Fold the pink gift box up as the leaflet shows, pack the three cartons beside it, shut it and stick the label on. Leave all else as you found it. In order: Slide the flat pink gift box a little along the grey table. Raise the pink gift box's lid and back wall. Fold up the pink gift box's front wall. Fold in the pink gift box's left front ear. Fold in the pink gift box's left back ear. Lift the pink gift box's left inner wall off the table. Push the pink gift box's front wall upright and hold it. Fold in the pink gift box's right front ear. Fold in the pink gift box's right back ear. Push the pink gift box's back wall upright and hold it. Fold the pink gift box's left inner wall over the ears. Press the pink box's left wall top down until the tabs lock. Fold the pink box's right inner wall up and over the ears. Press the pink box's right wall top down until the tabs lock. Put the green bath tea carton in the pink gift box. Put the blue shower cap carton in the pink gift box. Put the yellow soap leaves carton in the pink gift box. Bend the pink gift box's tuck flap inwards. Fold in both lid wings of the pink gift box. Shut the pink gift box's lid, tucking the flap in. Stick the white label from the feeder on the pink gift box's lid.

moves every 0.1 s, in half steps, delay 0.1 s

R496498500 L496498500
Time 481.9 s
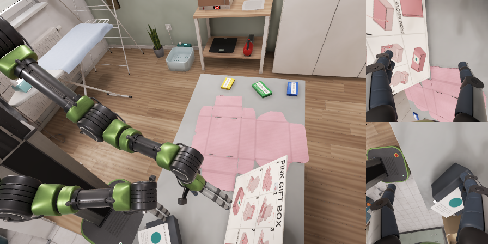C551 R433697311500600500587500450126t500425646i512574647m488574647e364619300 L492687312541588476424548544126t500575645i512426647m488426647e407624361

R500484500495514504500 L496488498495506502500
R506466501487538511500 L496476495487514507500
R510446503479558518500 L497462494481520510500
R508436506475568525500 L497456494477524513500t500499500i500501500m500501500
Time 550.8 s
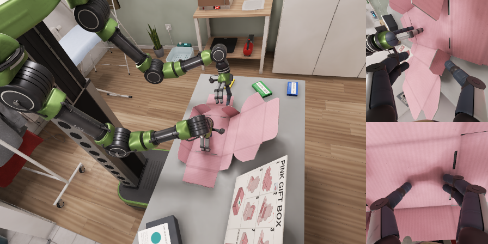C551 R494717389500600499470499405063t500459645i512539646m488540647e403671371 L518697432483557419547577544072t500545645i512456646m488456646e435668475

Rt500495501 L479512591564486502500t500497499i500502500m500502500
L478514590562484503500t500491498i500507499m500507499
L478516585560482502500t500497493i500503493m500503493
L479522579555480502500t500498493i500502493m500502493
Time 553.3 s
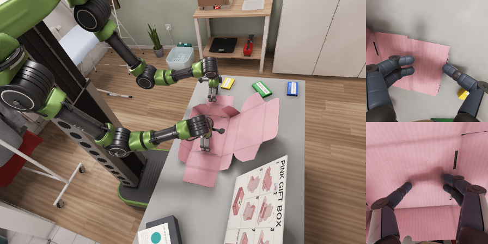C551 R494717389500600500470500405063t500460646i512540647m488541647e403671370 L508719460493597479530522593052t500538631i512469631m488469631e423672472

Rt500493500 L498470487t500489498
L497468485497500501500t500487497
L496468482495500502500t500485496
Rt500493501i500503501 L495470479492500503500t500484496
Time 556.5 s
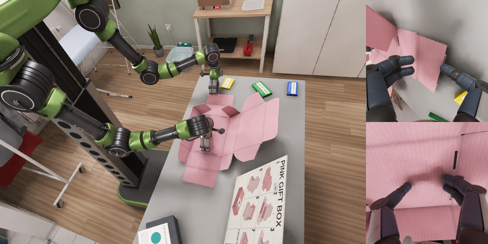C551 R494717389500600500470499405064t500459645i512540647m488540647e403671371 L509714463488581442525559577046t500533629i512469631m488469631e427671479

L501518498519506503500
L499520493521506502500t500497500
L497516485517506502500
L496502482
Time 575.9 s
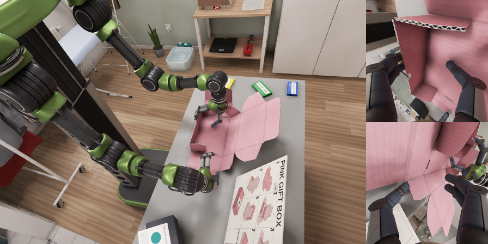C551 R498707353532555577476426563072t500455645i512544647m488544647e398672357 L493710415440580494578557475079t500548646i512452647m488452646e435666459

Lm500508500
hold
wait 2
R522506493491494486500 Lt500521497
R542510488484486471500
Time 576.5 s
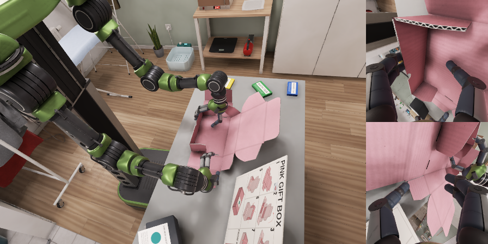C551 R498707353532555577476426563072t500455645i512544647m488544647e398672357 L493710415440580494578557475079t500548646i512452647m488452646e435666459

R560514489478480461500 Lm500508501
R562516499478480461500
R543514521486480470500
R517508541499482484500
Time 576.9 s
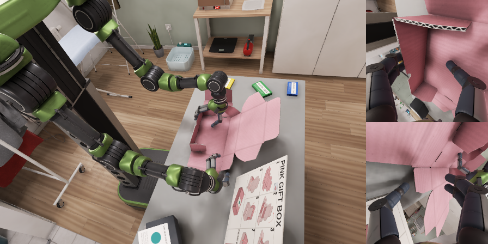C551 R506709351535557574457439567072t500455645i512544647m488544647e400671356 L493710415440580494578557475079t500548646i512452647m488452647e435666459

R479494548512488502500
R451478546522496518500 Lm500508500
R445458545524504528500
R452444552524510531500 Lt500522497
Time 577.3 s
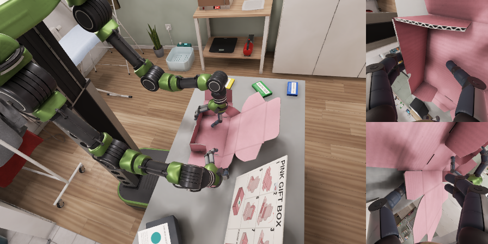C551 R503707359530552580452436560072t500454645i512544647m488544647e399672358 L493710415440579494578557475079t500548646i512452647m488452647e435666459

R475442564523516530500
R497450575522522527500 Lm500508499
R522468584519524524500t500502500 Lt500522496
R539486584518524518500
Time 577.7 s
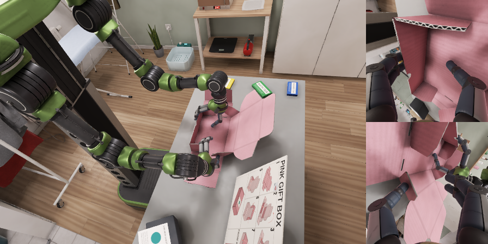C551 R499698370530547583470422555073t500453645i512544647m488544647e397673360 L493710415440580494578557475079t500549646i512452647m488452647e435666459

R555510576515522510500t500503500
R559528565511522506500
R553536546506518501500
R540534528503512499500 Lm500507500
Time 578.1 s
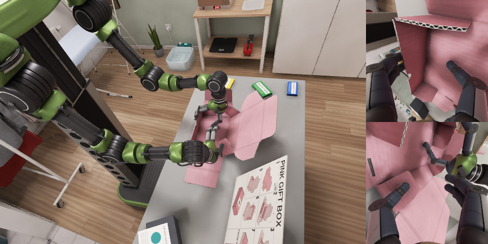C551 R508700382538542582483416551071t500456645i512544647m488544647e400672363 L492710416440580494578557475079t500549645i512452647m488453646e435666459

R523522512
R508508502500502500500
R485482485497496505500 Lt500522497
R464464470495492509500t500499501 Lm500507500
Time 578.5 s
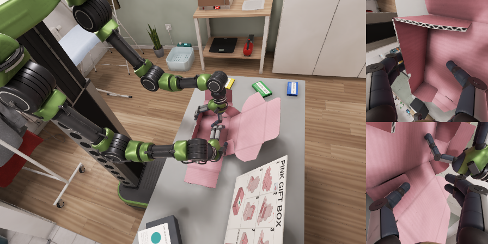C551 R511703385541542581484416551070t500457645i512544647m488544647e402672364 L492710416440580494578557475079t500549645i512452647m488453646e435666459

R453458448490490511500
R451468434485492508500t500498501
R459484420479496505500t500499500 Lm500506500
R464496418478498502500
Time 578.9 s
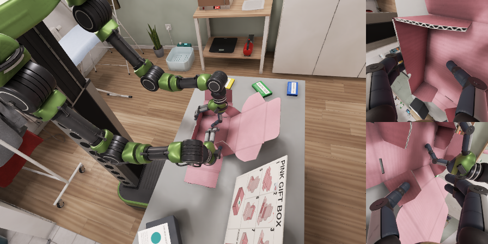C551 R504697376535549580486418556072t500455646i512544647m488544647e400672362 L492710416440580494578557475079t500549645i512452647m488453646e435666459

R477502441t500500499
R489502469491500500500
R498502490497500501500
hold
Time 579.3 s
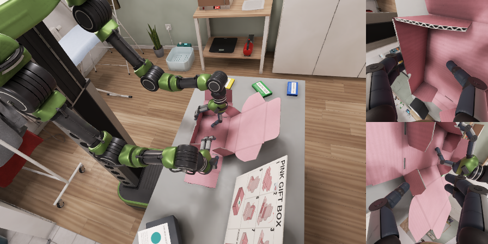C551 R500697366535555576486423563072t500455645i512544647m488544647e398672361 L492710416440580494578557475080t500549645i512452647m488453646e435666459

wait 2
Rt500499500i500501500m500501500
Rt500490500i500510500m500510500
Rt500475498i500525498m500526498
Rt500457490i500545490m500545490 Lm500506501
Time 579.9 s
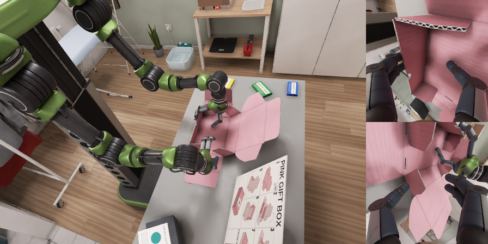C551 R500697366534555576486423563075t500453645i512545647m488545647e399672360 L492710416440580494578557475080t500549645i512452647m488453646e435666459

Rt500452483i500545485m500545485 Lm500505501
R502500501t500465484i500532486m500532486
Rt500481488i500520488m500519488
Lt500522498
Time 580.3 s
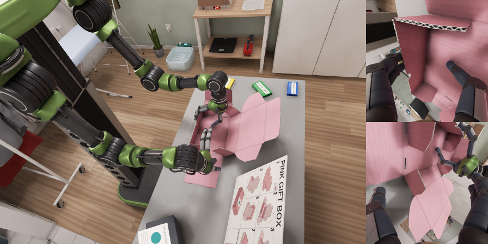C551 R500697366534555576486423562126t500403632i512592635m488593636e399672360 L492710416440579494578557475080t500549645i512452647m488452647e435666459

Lm500506500
R502502501499496497500m500502498
R503506499498478486500
R502510496496458473500 Lt500514498i500501500m500503499
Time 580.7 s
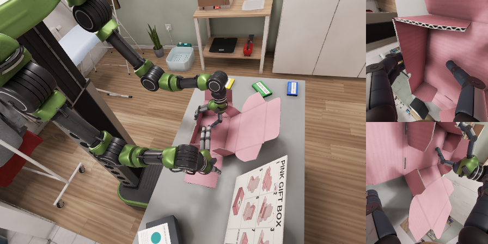C551 R500697366534555576486423563126t500397627i512602629m488602629e399672360 L493710416440580494578557475079t500548646i512452647m488452647e435666459

R504514493495444461500 Lt500501499i500504500
R504518493495440454500 Lt500494499i500506500m500505500
R503524495494440452500
R501530503493442449500 Lt500499500i500504500m500506500
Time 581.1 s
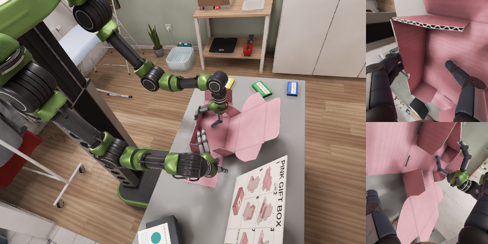C551 R500699365522552583455430556126t500397627i512602629m488602629e400672358 L493711415440580494578557475078t500546645i512452646m488449646e435666459

R499538511494450452500 Lt500504501m500505501
R497544523496458455500 Lt500506501i500503500m500504500
R495542545499466459500 Lt500506501i500502500
R493534564501472460500 Lt500507500m500503500
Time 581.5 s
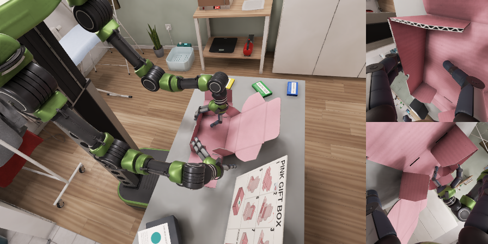C551 R500705366510550586423449538126t500397627i512602629m488602629e401671357 L493711415439579494578558475074t500542645i512452646m488449646e435666459

R487516568497484462500 Li500501500
R476500558495494466500
R463488541488500467500
R452486531481500467500t500501501 Lt500508501
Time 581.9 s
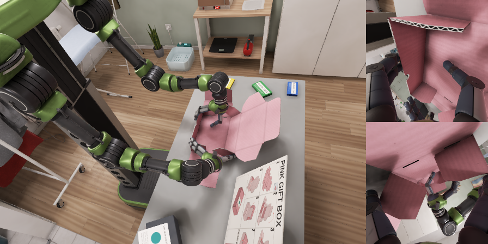C551 R499709376509548587410467528126t500397627i512602629m488602629e395674361 L493711415439579494578558475075t500542645i512451646m488449646e435666459

R454494523471498469500t500505504i500496503m500497502 Lm500502500
R462502516466496471500t500506505i500496503m500496503
R480506508471498478500
R495506502478498486500i500498502
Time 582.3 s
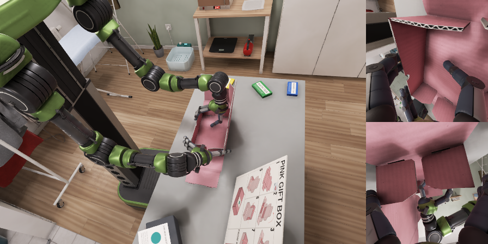C551 R491707380520558579406490532126t500397627i512601630m488600630e381677366 L493711416439579494578558476075t500542645i512451646m488449646e435666459

R504500500486500493500t500504503
R508498497489500494500
hold
Rt500503502i500498501m500498501
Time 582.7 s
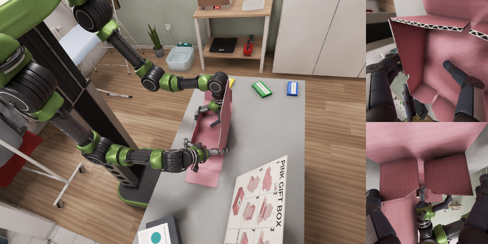C551 R491709380524564573405499533126t500400629i512599632m488598632e378677368 L493711416439579494578558476075t500542645i512451646m488449646e435666459

R502496501496498500500
Rt500503502i500498501m500498501
Rt500503502i500498501m500498501
Rt500504502i500498501m500498501
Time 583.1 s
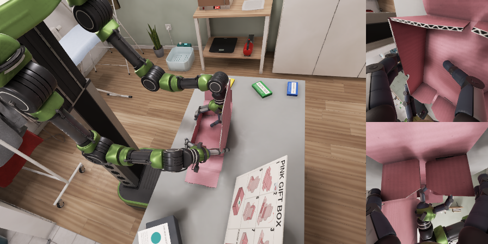C551 R491709379524566571405499533126t500402631i512597633m488596633e378677368 L493711416439579494578558476075t500542645i512451646m488449646e435666459

Rt500503502i500498501m500498501
R499496502t500503502m500499501
hold
hold
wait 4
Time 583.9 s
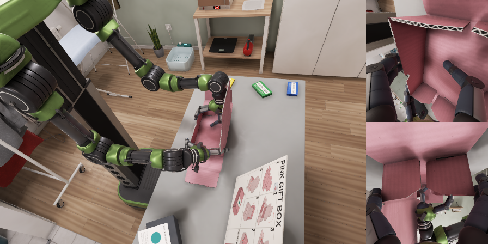C551 R491709379524566571405499533126t500404631i512594634m488594634e378677368 L493711416439579494578558475075t500542645i512451646m488449646e435666459

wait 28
R502496501
R504496502
hold
hold
hold
hold
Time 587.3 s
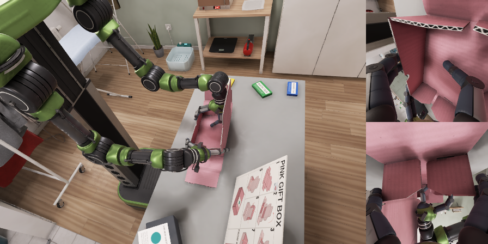C551 R492709379524566571405499533126t500404632i512594634m488594634e378677367 L493711416439579494578558476075t500542645i512451646m488449646e435666459

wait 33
R502498501
R504498502
hold
R502496501t500504503i500498501m500497501
hold
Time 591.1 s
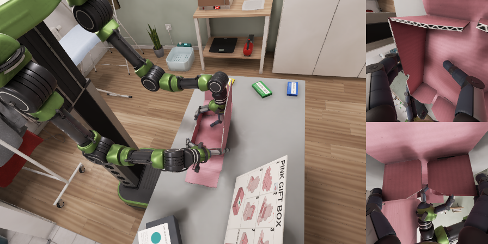C551 R492709379524566571405499533126t500405632i512593635m488593635e379677367 L493711416439579494578558476075t500542645i512451646m488449646e435666459

Rm500498501
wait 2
L497494501500500500500i500501500
L500474500497498496500i500500501
L503448499496496495500t500509500i500499500
